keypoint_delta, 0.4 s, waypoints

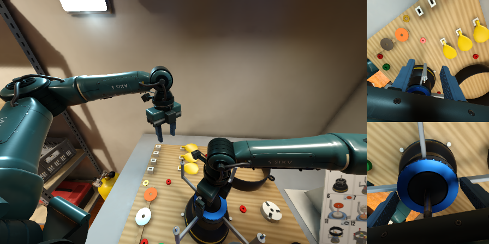R 88 428 203, 0 100 0, 67 0 74, 110. L -63 292 363, 0 100 0, 75 0 66, 46. Base. Camera 582, 0 54 84, 100 0 0

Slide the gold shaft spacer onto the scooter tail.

R501500500614501470386501531 L500500500 B500500500
